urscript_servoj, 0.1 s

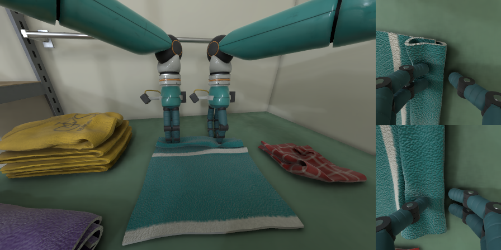R joints 89 28 -76 53 93 -90 38, 547 -91 881, -16 -2 -99, 98 9 -16, 27, tips 0 -22 145, 12 22 147, -12 22 147. L joints 97 24 -94 50 112 -80 -134, 541 43 881, -17 -3 -99, 98 6 -17, 27, tips 0 23 146, 12 -21 146, -12 -21 146. Torso joints 481. Base. Head 0 24. Camera 200 0 1071, 91 0 -41, 0 -100 0
servoj([1.5457, 0.4852, -1.3286, 0.9326, 1.6239, -1.5644, 0.6608]) # right
rq_move(201) # right
set_thumb([0.000, -0.022, 0.145]) # right
set_index([0.012, 0.022, 0.147]) # right
set_middle([-0.012, 0.022, 0.147]) # right
servoj([1.6934, 0.4107, -1.6324, 0.8776, 1.9477, -1.3979, -2.3335]) # left
rq_move(201) # left
set_thumb([0.000, 0.023, 0.146]) # left
set_index([0.012, -0.021, 0.146]) # left
set_middle([-0.012, -0.021, 0.146]) # left
set_torso([0.481])
set_base([0.000, 0.000, 0.0000])
set_head([-0.0015, 0.4183])

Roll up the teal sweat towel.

servoj([1.5427, 0.4925, -1.3286, 0.9511, 1.6218, -1.5613, 0.6719]) # right
rq_move(220) # right
set_thumb([0.000, -0.017, 0.145]) # right
set_index([0.012, 0.017, 0.147]) # right
set_middle([-0.012, 0.017, 0.147]) # right
servoj([1.7053, 0.4159, -1.6644, 0.8972, 1.9707, -1.3761, -2.3265]) # left
rq_move(219) # left
set_thumb([0.000, 0.018, 0.146]) # left
set_index([0.012, -0.017, 0.146]) # left
set_middle([-0.012, -0.016, 0.146]) # left
